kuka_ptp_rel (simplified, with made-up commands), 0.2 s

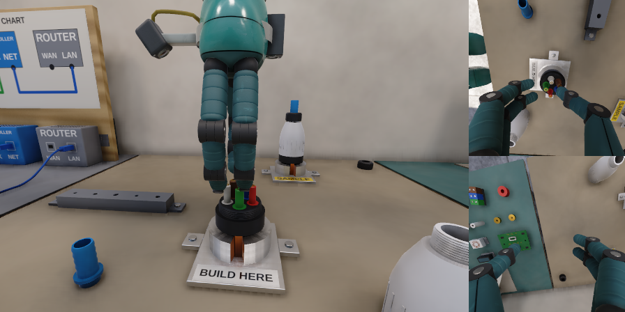R joints 105 87 -61 107 108 -103 -35, 449 -309 1059, 0 -1 -100, 13 99 -1, 83, tips 0 -51 145, 12 49 147, -12 50 147. L joints 108 45 -69 114 -83 93 94, 393 29 953, -1 0 -100, 100 2 -1, 31, tips 0 24 146, 12 -28 146, -12 -22 147. Torso joints 430. Base. Head 6 14. Camera 196 9 1015, 96 9 -25, 10 -100 0

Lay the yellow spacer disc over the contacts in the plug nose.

R: PTP_REL {A1 0.01, A2 -0.08, A3 -0.02, A4 -0.07, A5 -0.03, A6 -0.02, A7 0.00}
L: PTP_REL {A1 1.20, A2 0.67, A3 1.26, A4 -2.40, A5 1.69, A6 1.54, A7 -3.92}
L: GRIP(66.9)
L: SET_thumb({thumb_x 0.0, thumb_y 11.0, thumb_z 0.2})
L: SET_index({index_x 0.0, index_y -9.6, index_z 0.0})
L: SET_middle({middle_x 0.0, middle_y -9.9, middle_z 0.6})
